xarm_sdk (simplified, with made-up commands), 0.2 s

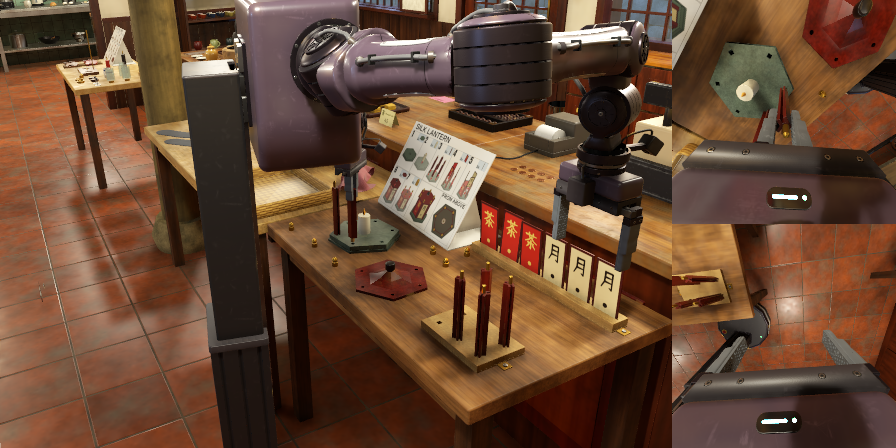R 411 -351 399, 0 0 -100, 25 -97 0, 110. L 251 504 174, 0 -1 -100, -62 -78 1, 19. Base. Camera -123 -1087 826, 18 89 -41, 98 -22 -4
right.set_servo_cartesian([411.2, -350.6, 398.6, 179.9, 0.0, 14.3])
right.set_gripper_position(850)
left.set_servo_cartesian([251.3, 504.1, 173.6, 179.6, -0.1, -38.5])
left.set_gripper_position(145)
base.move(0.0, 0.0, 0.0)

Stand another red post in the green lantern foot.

right.set_servo_cartesian([411.3, -350.6, 398.5, 180.0, 0.0, 14.3])
left.set_servo_cartesian([252.0, 502.7, 173.8, 179.6, -0.1, -38.5])
left.set_gripper_position(68)
